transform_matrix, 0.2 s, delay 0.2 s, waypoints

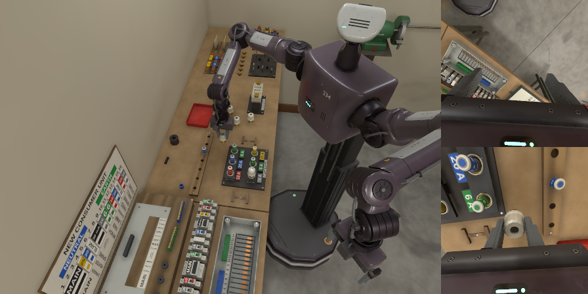R 379 -334 115, 1 0 -100, 78 -63 0, 33. L 404 480 471, 0 0 -100, 0 100 0, 110. Base. Camera 771 594 1249, -24 -59 -77, -90 43 -5
right matrix: 0.625 0.780 0.006 0.379 0.780 -0.625 0.000 -0.334 0.004 0.004 -1.000 0.115; gripper: 0.033
left matrix: -1.000 0.001 -0.002 0.404 0.001 1.000 -0.001 0.480 0.002 -0.001 -1.000 0.471; gripper: 0.110
base: 0.000 0.000 0.000

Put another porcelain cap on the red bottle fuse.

right matrix: -0.131 0.991 0.004 0.404 0.991 0.131 0.001 -0.235 0.000 0.004 -1.000 0.145; gripper: 0.000
left matrix: -1.000 0.001 -0.001 0.404 0.001 1.000 -0.002 0.480 0.001 -0.002 -1.000 0.470
base: 0.000 0.000 0.001
